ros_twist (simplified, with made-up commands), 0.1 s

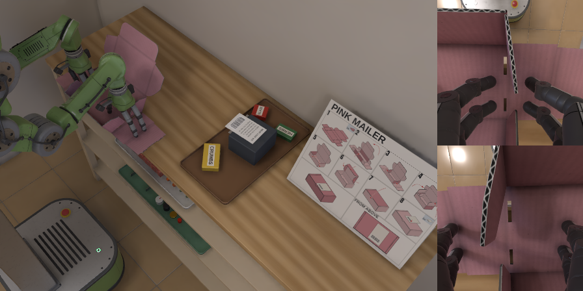R 428 -114 875, 1 0 -100, 0 100 0, 126, tips 19 -74 146, 18 74 147, -18 74 147, -18 -74 146. L 420 108 897, 3 0 -100, 0 100 0, 36, tips 18 26 147, 18 -26 147, -18 -26 146, -18 26 146. Base. Camera -74 -1092 2110, 42 43 -80, 71 -70 0

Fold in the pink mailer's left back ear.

right_twist: {linear: {x: 0.024, y: 0.007, z: 0.090}, angular: {x: 0.00, y: 0.00, z: 0.00}}
right_gripper: {position: 0.121}
right_thumb: {thumb_x: -0.009, thumb_y: 0.009, thumb_z: 0.006}
right_index: {index_x: 0.000, index_y: -0.004, index_z: -0.011}
right_middle: {middle_x: 0.000, middle_y: 0.000, middle_z: 0.000}
right_ring: {ring_x: 0.000, ring_y: 0.021, ring_z: 0.000}
left_twist: {linear: {x: 0.000, y: 0.000, z: 0.000}, angular: {x: 0.00, y: 0.00, z: 0.00}}
left_gripper: {position: 0.036}
left_thumb: {thumb_x: 0.000, thumb_y: 0.000, thumb_z: 0.000}
left_index: {index_x: 0.000, index_y: 0.000, index_z: 0.000}
left_middle: {middle_x: 0.000, middle_y: 0.000, middle_z: 0.000}
left_ring: {ring_x: 0.000, ring_y: 0.000, ring_z: 0.000}
cmd_vel: {linear: {x: 0.000, y: 0.000}, angular: {z: 0.00}}
